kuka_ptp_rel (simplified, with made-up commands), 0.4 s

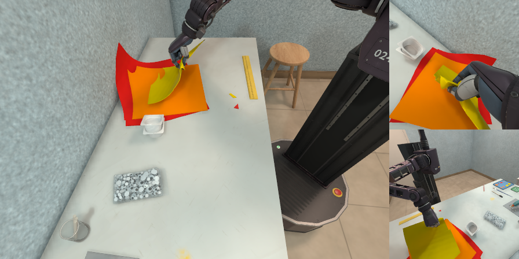R joints 100 104 -112 110 -121 55 -119, 364 -498 150, 3 14 -99, 74 -66 -8, 0, tips 14 35 102, 14 42 103, 6 38 53, -8 36 47, -18 35 43. Torso joints 632. Camera 677 17 564, -33 -50 -80, -78 62 -6

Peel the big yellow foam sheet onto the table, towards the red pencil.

PTP_REL {A1 0.12, A2 -0.01, A3 -0.07, A4 -0.04, A5 0.02, A6 0.03, A7 -0.05}
SET_torso({t1 40.3})
